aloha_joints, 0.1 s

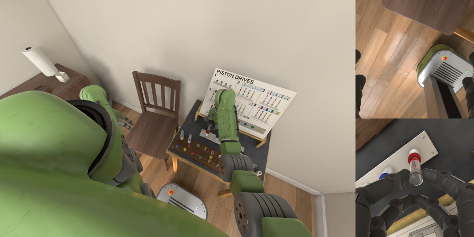R joints -25 34 6 64 133 131 102, 564 35 117, 0 1 -100, 55 83 1, 10, tips 18 -11 146, 18 15 146, -18 4 147, -18 -6 146. L joints 60 -36 88 59 57 -143 117, 258 504 184, 0 0 -100, 51 -86 0, 126, tips 18 74 147, 18 -74 147, -18 -74 147, -18 74 147. Torso joints 756. Base. Camera 94 35 822, 49 26 -84, 47 -88 0
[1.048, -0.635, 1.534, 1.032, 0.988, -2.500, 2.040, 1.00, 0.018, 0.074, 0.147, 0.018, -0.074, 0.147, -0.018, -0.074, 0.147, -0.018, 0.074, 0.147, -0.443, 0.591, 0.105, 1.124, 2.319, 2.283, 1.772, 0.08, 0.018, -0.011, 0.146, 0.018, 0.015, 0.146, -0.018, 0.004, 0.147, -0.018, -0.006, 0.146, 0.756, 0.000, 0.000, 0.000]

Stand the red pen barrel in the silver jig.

[1.049, -0.635, 1.536, 1.032, 0.989, -2.501, 2.040, 1.00, 0.018, 0.074, 0.147, 0.018, -0.074, 0.147, -0.018, -0.074, 0.147, -0.018, 0.074, 0.147, -0.444, 0.587, 0.104, 1.126, 2.319, 2.278, 1.775, 0.00, 0.018, 0.000, 0.142, 0.018, -0.001, 0.139, -0.018, -0.013, 0.138, -0.018, 0.011, 0.137, 0.756, 0.000, 0.000, 0.000]
